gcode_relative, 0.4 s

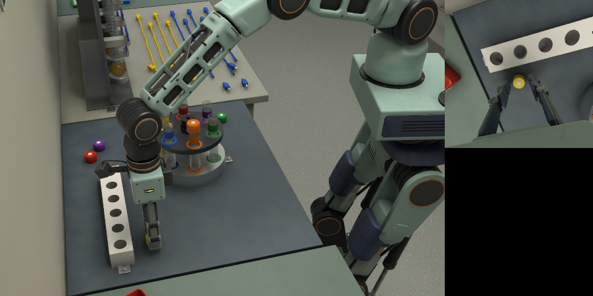R 591 308 33, 0 1 -100, 23 -97 -1, 47. Camera 463 1125 853, -2 -80 -59, -100 3 -1

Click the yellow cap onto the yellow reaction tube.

G91 G1 X-0.4 Y0.0 Z-0.8 A0.0 B0.0 C0.0 S6.6
